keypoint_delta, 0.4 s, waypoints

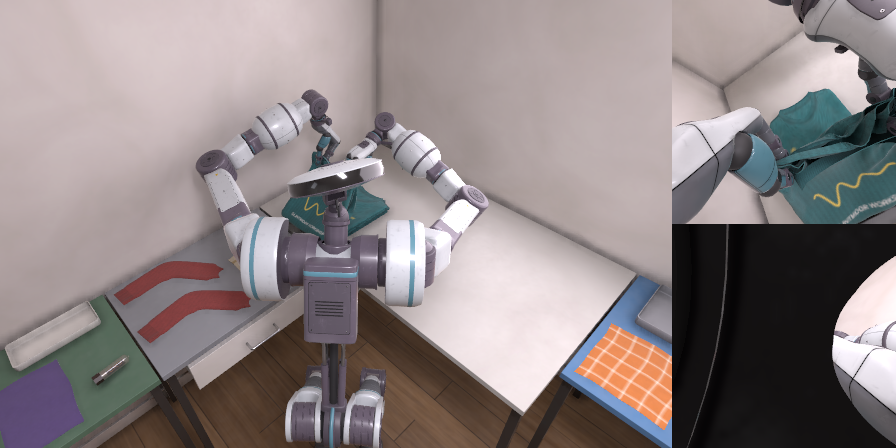R 6 1046 1418, -34 89 -32, -66 -46 -59, 0, tips 20 43 153, 32 62 155, 6 63 155. L -110 1051 1569, -35 88 -32, -65 -47 -59, 1, tips 20 -40 154, 29 -60 154, 5 -61 154. Base. Camera 1292, -3 66 75, 100 5 0

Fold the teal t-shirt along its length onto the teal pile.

R528530525491494492491492493t504527490i497483492m500491495 L523527522502502503496498498t504471489i499517492m502508496 B499500500
